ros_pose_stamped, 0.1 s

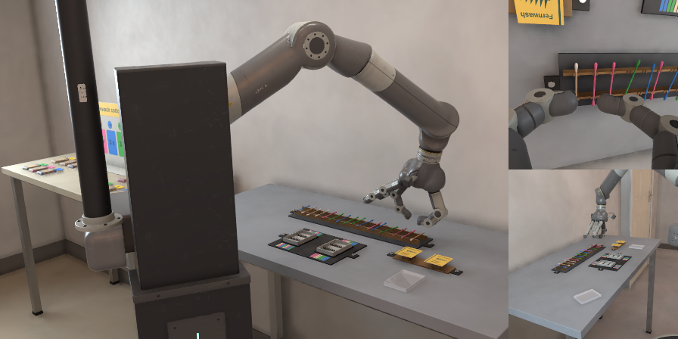R 115 -638 70, 21 12 -97, 85 47 24, 19, tips 0 -28 158, 30 124 157, 0 14 160, -30 121 160. Base. Camera -1118 135 580, 93 -26 -24, -28 -96 -5
pose: {position: {x: 0.1151, y: -0.6380, z: 0.0698}, orientation: {x: 0.505, y: 0.855, z: 0.106, w: 0.062}}
gripper: {position: 0.0191}
thumb: {thumb_x: 0.0000, thumb_y: -0.0283, thumb_z: 0.1578}
index: {index_x: 0.0303, index_y: 0.1241, index_z: 0.1571}
middle: {middle_x: 0.0000, middle_y: 0.0141, middle_z: 0.1603}
ring: {ring_x: -0.0303, ring_y: 0.1213, ring_z: 0.1601}
base: {forward: 0.0000, left: 0.0000, turn_left: 0.000}

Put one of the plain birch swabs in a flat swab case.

pose: {position: {x: 0.1127, y: -0.6496, z: 0.0636}, orientation: {x: 0.504, y: 0.854, z: 0.110, w: 0.066}}
gripper: {position: 0.0132}
thumb: {thumb_x: 0.0000, thumb_y: -0.0263, thumb_z: 0.1578}
index: {index_x: 0.0303, index_y: 0.1244, index_z: 0.1568}
middle: {middle_x: 0.0000, middle_y: 0.0121, middle_z: 0.1593}
ring: {ring_x: -0.0303, ring_y: 0.1248, ring_z: 0.1566}
base: {forward: 0.0001, left: 0.0000, turn_left: 0.000}
